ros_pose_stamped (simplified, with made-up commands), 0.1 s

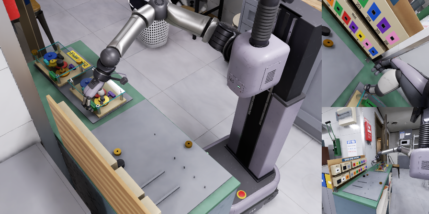R 606 -229 114, 0 0 -100, 99 14 0, 35, tips 13 15 104, 20 63 105, 5 63 105, -9 34 55. Base. Camera 845 648 1054, -35 -58 -74, -85 52 0
pose: {position: {x: 0.6064, y: -0.2292, z: 0.1138}, orientation: {x: -0.657, y: -0.754, z: 0.002, w: 0.000}}
gripper: {position: 0.0351}
thumb: {thumb_x: 0.0125, thumb_y: 0.0151, thumb_z: 0.1041}
index: {index_x: 0.0201, index_y: 0.0627, index_z: 0.1054}
middle: {middle_x: 0.0052, middle_y: 0.0629, middle_z: 0.1053}
ring: {ring_x: -0.0086, ring_y: 0.0342, ring_z: 0.0551}
base: {forward: 0.0000, left: 0.0000, turn_left: 0.000}

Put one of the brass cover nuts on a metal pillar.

pose: {position: {x: 0.6077, y: -0.1579, z: 0.1140}, orientation: {x: -0.667, y: -0.745, z: 0.002, w: 0.001}}
gripper: {position: 0.0352}
thumb: {thumb_x: 0.0127, thumb_y: 0.0145, thumb_z: 0.1038}
index: {index_x: 0.0203, index_y: 0.0630, index_z: 0.1053}
middle: {middle_x: 0.0052, middle_y: 0.0637, middle_z: 0.1052}
ring: {ring_x: -0.0086, ring_y: 0.0344, ring_z: 0.0547}
base: {forward: 0.0000, left: -0.0001, turn_left: 0.000}
